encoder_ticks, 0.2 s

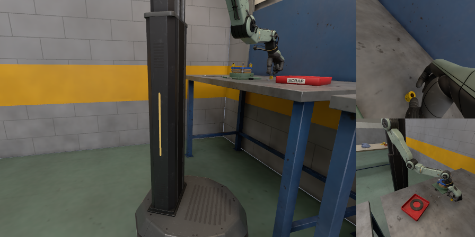R joints -60 30 65 -7 -58 11, 434 608 889, 0 0 -100, 64 77 0, 17, tips 22 31 128, 23 82 131, 8 52 89, -14 48 80. Torso joints 746. Base. Camera 151 -890 942, -24 94 -26, 97 25 1
1366,2389,2784,1968,1386,2178,17,22,31,128,23,82,131,8,52,89,-14,48,80,746,0,0,2048

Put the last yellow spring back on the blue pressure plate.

1364,2385,2775,1966,1399,2182,17,22,30,128,23,82,131,8,52,90,-13,48,80,746,0,0,2048
